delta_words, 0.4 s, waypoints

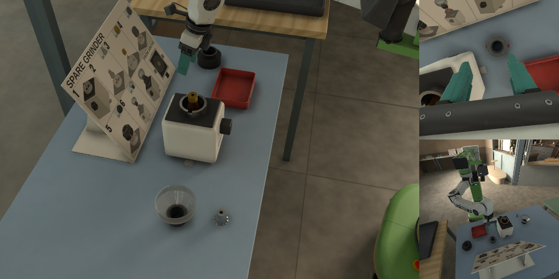R -66 793 978, -26 97 0, 33 9 94, 56. Camera 981, 0 75 66, 100 0 0

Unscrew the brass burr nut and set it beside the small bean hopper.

R right 6 up 64 near 22 tipnear 3 cw 25 tipright 14 close 18
